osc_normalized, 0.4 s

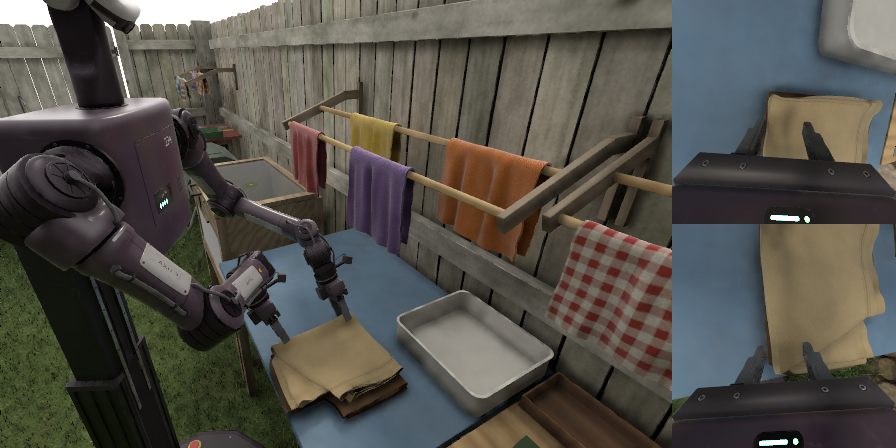R 311 105 82, 46 -15 -88, 41 -84 36, 51. L 490 186 81, 35 -22 -91, 41 -84 36, 51. Base. Camera 446 -667 811, 3 90 -44, 100 -4 -1

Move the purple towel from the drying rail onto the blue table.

[-0.036, 0.067, 0.203, 0.118, 0.049, 0.000, 0.08, -0.052, 0.076, 0.195, 0.120, 0.026, 0.016, 0.06, 0.000, 0.000, 0.000]
